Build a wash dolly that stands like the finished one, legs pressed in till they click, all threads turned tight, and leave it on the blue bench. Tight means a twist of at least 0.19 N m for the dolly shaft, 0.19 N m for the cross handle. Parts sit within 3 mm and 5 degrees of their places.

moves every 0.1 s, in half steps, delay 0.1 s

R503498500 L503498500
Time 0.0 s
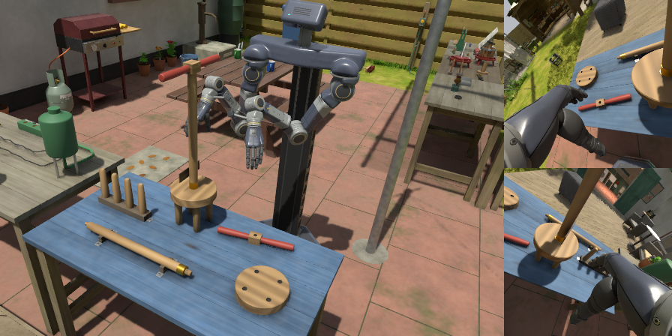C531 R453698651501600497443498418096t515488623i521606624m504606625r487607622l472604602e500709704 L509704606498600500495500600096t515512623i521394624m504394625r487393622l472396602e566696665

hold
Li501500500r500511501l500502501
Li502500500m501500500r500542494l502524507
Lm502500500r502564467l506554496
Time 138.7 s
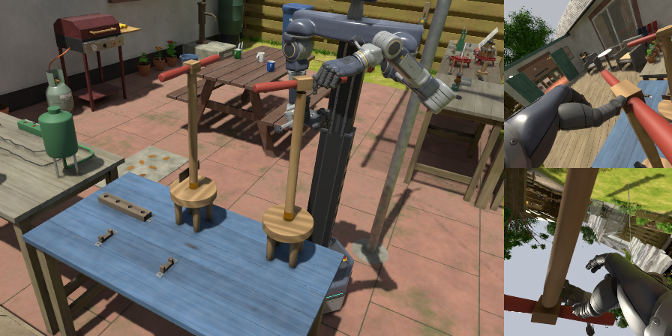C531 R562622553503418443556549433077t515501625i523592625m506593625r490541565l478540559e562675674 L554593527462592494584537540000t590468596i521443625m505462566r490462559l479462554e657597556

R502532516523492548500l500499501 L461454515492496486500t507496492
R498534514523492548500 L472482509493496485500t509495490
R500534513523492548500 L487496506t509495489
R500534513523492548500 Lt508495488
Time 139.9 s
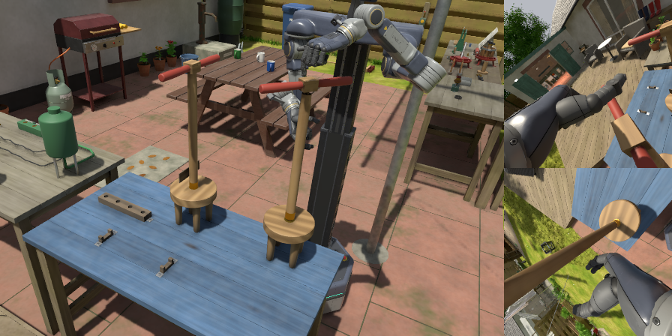C531 R563649560567495426476593473076t515501625i523592625m506592625r490540566l478539560e565673662 L547585529472595487586531540000t608454567i521443625m505460564r490462559l479462555e648588557

R489552509515496552500
R489556509515496552500
R488562507514496550500
R485566504512496551500
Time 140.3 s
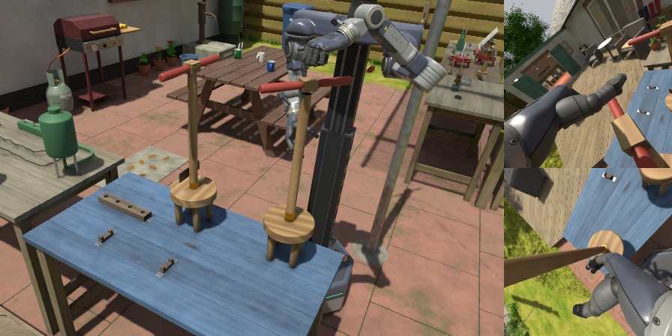C531 R561663562564530430442580482076t515501625i523592625m506592625r490540566l478539560e564674662 L547585529472595487586531540000t608454567i521443625m505460564r490462559l479462555e648588557

R484570502512496551500
R483574501512496551500
R483582498512496551500
R483586495511496553500
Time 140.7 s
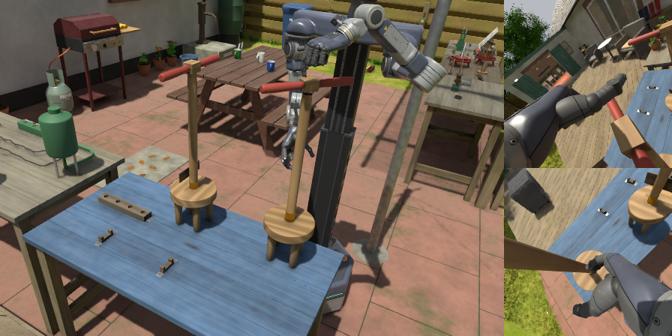C531 R556680562549560436416553486076t515501625i523592625m506592625r490540566l478539560e562674667 L547585529472595487586531540000t608454567i521443625m505460564r490462559l479462555e648588557

R483590488508496552500
R484594482508496549500
R487594477509496547500
R493586472507496541500
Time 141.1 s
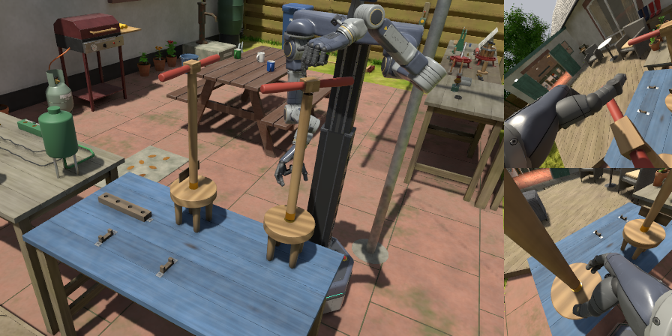C531 R552701559523579443403518485076t515501625i523592625m506592625r490540566l478539560e561675670 L547585529472595487586531540000t608454567i521443625m505460564r490462559l479462555e648588557

R499566473504496530500
R501544479502498522500
R500522490
hold
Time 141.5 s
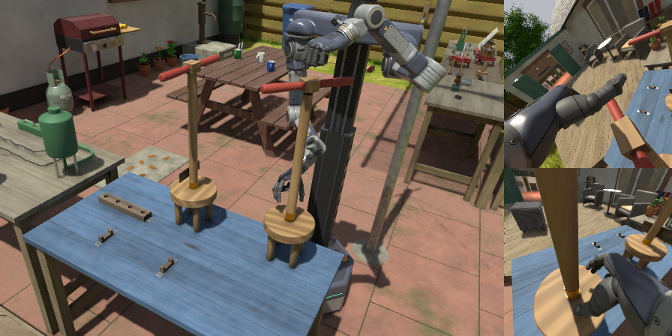C531 R550717553505585447402494482076t515501625i523592625m506592625r490540566l478539560e564674664 L547585529472595487586531540000t608454567i521443625m505460564r490462559l479462555e648588557

R500498503500500500500
hold
hold
hold
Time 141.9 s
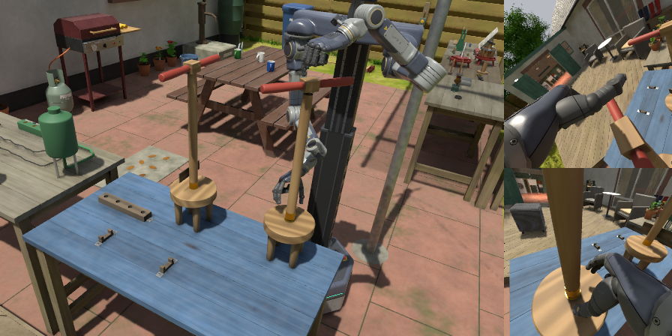C531 R550718553504585447402493482076t515501625i523592625m506592625r490540566l478539560e564674664 L547585529472595487586531540000t608454567i521443625m505460564r490462559l479462555e648588557

R498500501 L501500502
R497500500 L501500502
hold
hold
hold
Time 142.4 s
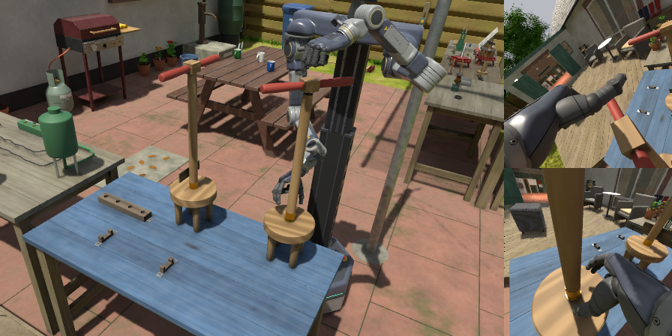C531 R550718553504585447402493482076t515501625i523592625m506592625r490540566l478539560e564674663 L547585529472595487586531540000t608454567i521443625m505460564r490462559l479462555e648588557

R502516493500502500500 L502510503
R504532482 L504520502
R503540475 L506526501
R503542475 L506528501
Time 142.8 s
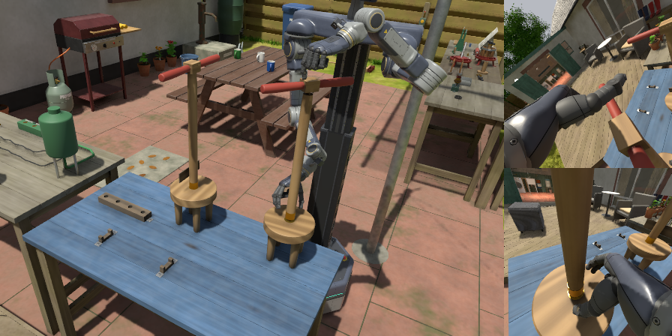C531 R550724549503585447402493483076t515501625i523592625m506592625r490540566l478539560e566673658 L547589529472595487586531540000t608454567i521443625m505460564r490462559l479462555e649591556

R504536479 L506528501e513514497
R504528486e513488472 L504528502
R502522496 L505524503
R501522504 L502520506
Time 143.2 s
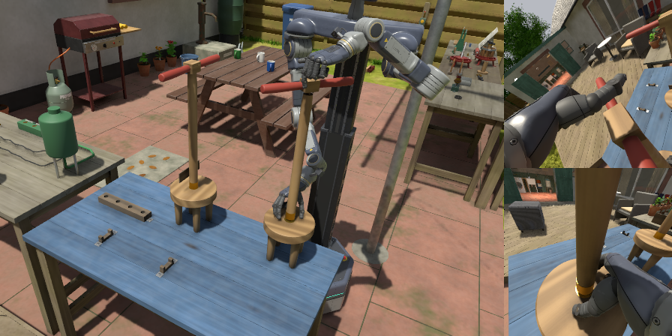C531 R551730545504584446402493483076t517501625i523592625m506592625r490540566l478539560e567671654 L548595529472595487586531540000t608454567i521443625m505460564r490462559l479462555e652593556

Rt497500500 L486510508
Rt496500500 L470506516
Rt495499500 L458502533
Rt494500499 L454502554e467484503
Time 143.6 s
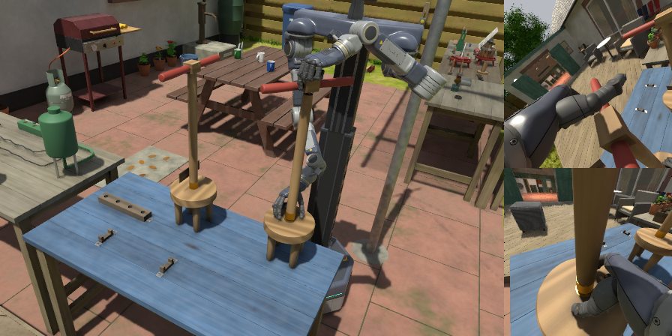C531 R551730545504584446402494482076t518502625i523592625m507593625r490540566l478539560e568671653 L545597532472595487586531540000t608454567i521443625m505460564r490462559l479462555e650595556

Rt494500500 L469500580e484484502
Rt493500500 L494498602i500498501e498486501
Rm498499501 L531500598i499498501e523490500
R501520504t492501500 L567502579i499499501e550500499
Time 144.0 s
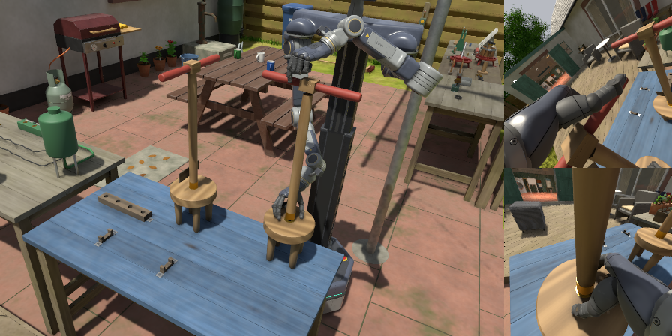C531 R551730545504584446402494483076t518501625i523592625m507592625r490540566l478539560e568671653 L540597551472595487586531540000t608454567i521442626m505460564r490462559l479462555e646592556

R501520504 L593500544i499501500e574508500
Rt491501499 L606500508i500504499e588520505
Rt491501499 L599502468i500506498e587528510
Rt491501499m499499501 L583502434i501507497
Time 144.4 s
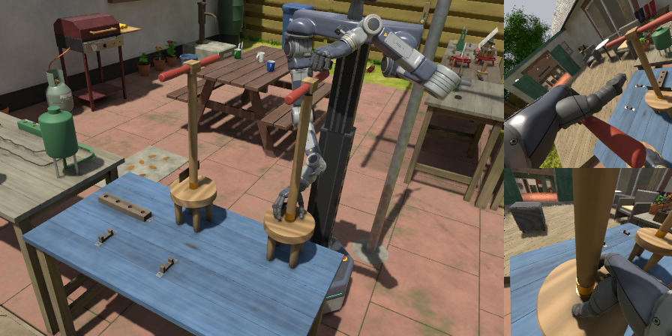C531 R551730545504584446402494483076t517501624i523592625m506593625r490540566l478539560e568671653 L563597557471595486586532540000t608454567i521443626m505460564r490462559l479462555e666596557

L549500408i501506497
Rt490501499 L512500396i501502498
L470502401i501497501e469498494
L434502417i500491503e440488489
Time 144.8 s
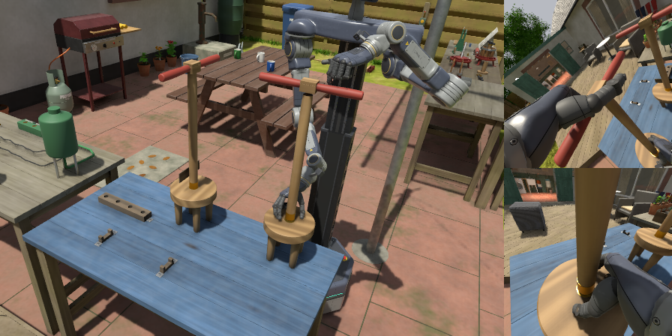C531 R551730545504584446402494483076t516502624i523592625m506593625r490540566l478539560e568671653 L569597539472595487586531540000t608454567i522449623m505460564r490462559l479462555e671600558

Rm500497501 L408502448i498488504e422480488
Rt491500500 L394502484i497488503
Rt491500500 L399500526i497492502
L413500564i500501500
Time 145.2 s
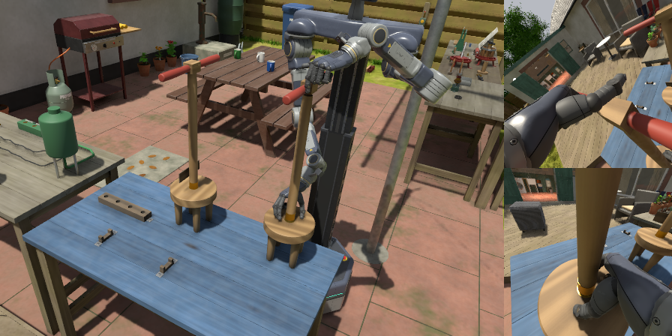C531 R551730544505584446402494483076t515501624i523592625m506592625r490540566l478539560e568671653 L547598531472595488586530540000t608454567i519436627m505460564r490462559l479462555e651596556

L445498589i502509499e464482503
L482498603e491482502
L524500598i501506499e520490500
L560502585e540498499
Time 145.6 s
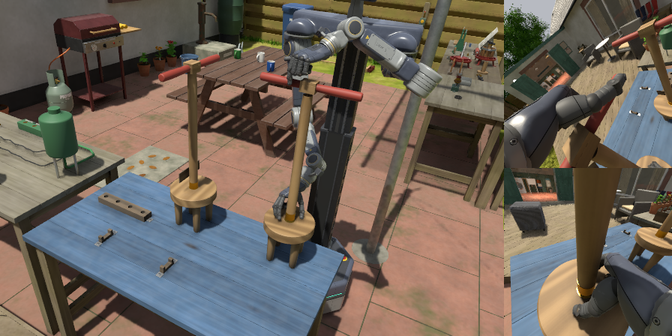C531 R551730544505584446402494483076t515501624i523592625m507592626r490540566l478539560e568671653 L541598552472595487586531540000t608454567i521444626m505460564r490462559l479462555e648592556

Rt490502500m499499501 L588502553e568510500
L602502519e585514504
Rm498500500 L600502478i500502499
Rt494500500m499499500 L587502442
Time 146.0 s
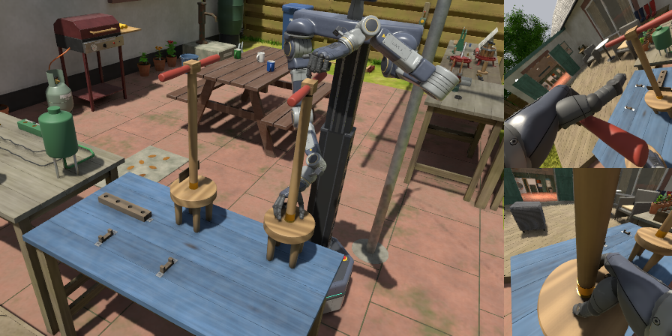C531 R551729544505584446402494483075t515502625i523592625m507592626r490540566l478539560e568670653 L562598557471595486586532540000t608454567i521444626m505460564r490462559l479462555e665596557

Rt498506500i500496500m499496499r500500499l501500499 L557502414i500502500
Rt500514500i500492500m500492499r500500497l501500497 L522500399
Rt500522499i500489501m499488499 L478502398e479498493
Rt499519499i500494500m499491499r500500497 L442502411
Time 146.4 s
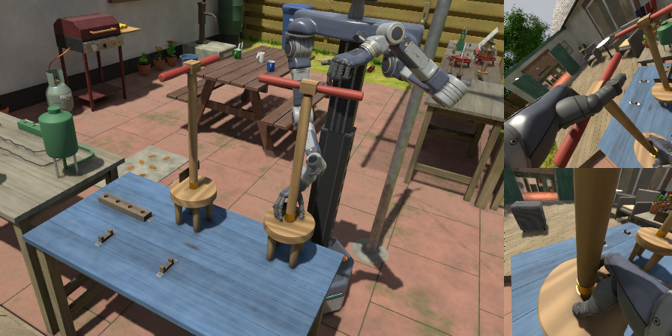C531 R552730545505584446402494482069t518504625i523587625m507590625r490540564l479539558e568670653 L569598540471595487586531540000t608454567i521446626m505460564r490462559l479462555e671602558

Rt497509499i500500501m499495500r500500497l501501497 L415502440
Rt496498500i500504500m499498501 L395502476
Rt495493500i500505500m499500501r500500497 L394500520
Rt495492500i500505499m499501501r500501497l500500498 L408498557e434476501
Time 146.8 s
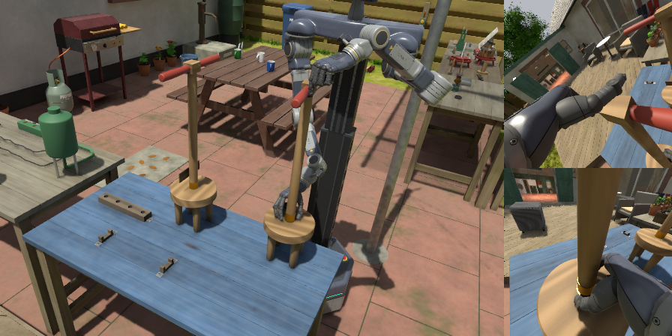C531 R551730544503584446402493483056t520516625i523586626m507587624r490540561l479540555e568671653 L548599530472595488586530540000t608454567i521447625m505460564r490462559l479462555e651597556

Rt495491500m499503501r500501498l500501498 L438500587
Rt495490500r500502499l500501500 L472500603
Rt495490500i500502500r500501501l500500501 L515500603
Rt495489500m499504501r500500503l500499502 L552500589e540494499
